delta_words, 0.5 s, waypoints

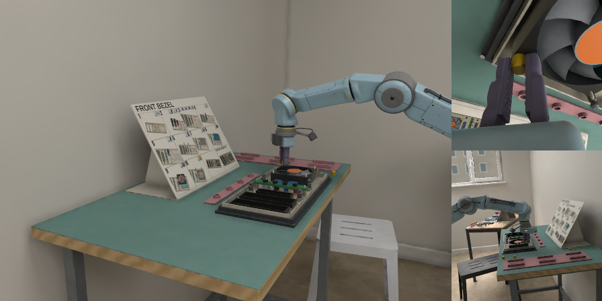R 199 293 1214, 0 100 1, 30 1 -95, 13. Base. Camera 352, 0 21 98, 100 0 0

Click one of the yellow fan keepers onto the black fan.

R right 1 tipaway 0 open 15 B500500500
